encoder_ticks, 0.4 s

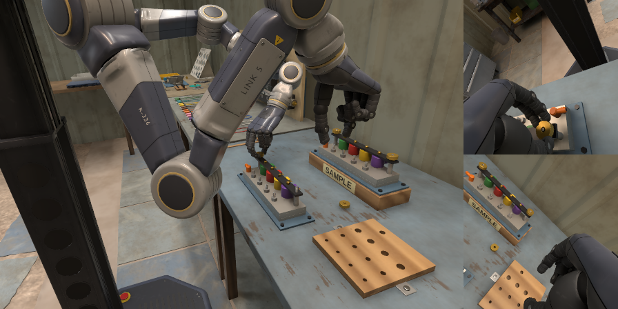R joints 50 35 -17 111 37 -110 -19, 441 -354 251, 0 0 -100, 99 17 0, 23, tips 15 21 124, 15 73 125, 7 44 74, -10 40 66, -21 39 59. L joints -5 84 -125 44 -33 81 55, 441 -27 86, 0 0 -100, 93 36 0, 17, tips 14 -31 124, 24 -63 125, 6 -63 125, -10 -43 56, -22 -42 50. Torso joints 637. Base. Camera 130 -728 425, 28 87 -41, 94 -33 -5
2615,2449,1851,3312,2464,797,1831,23,15,21,124,15,73,125,7,44,74,-10,40,66,-21,39,59,1986,3004,623,2545,1669,2966,2673,17,14,-31,124,24,-63,125,6,-63,125,-10,-43,56,-22,-42,50,637,0,0,2048

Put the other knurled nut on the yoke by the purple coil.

2615,2449,1851,3312,2464,797,1832,22,15,21,124,15,73,125,7,44,73,-10,40,66,-21,39,59,2019,3011,626,2588,1684,2909,2740,25,14,-26,124,24,-68,125,6,-68,125,-11,-43,55,-22,-42,51,637,0,0,2048
